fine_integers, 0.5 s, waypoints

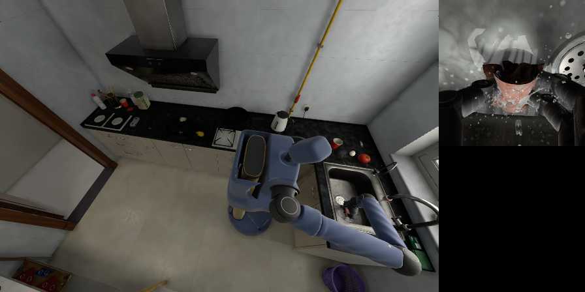R 799 56 664, 34 2 -94, -3 100 1, 35, tips 0 -24 178, 15 38 177, -15 29 179. Base. Camera -182 -510 2133, -18 56 -81, 97 25 -4
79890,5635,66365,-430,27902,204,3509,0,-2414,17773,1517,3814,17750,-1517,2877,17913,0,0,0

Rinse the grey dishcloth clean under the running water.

79828,5529,65944,-472,27897,9,421,0,381,16435,1517,1584,17202,-1517,493,17027,-3,3,3
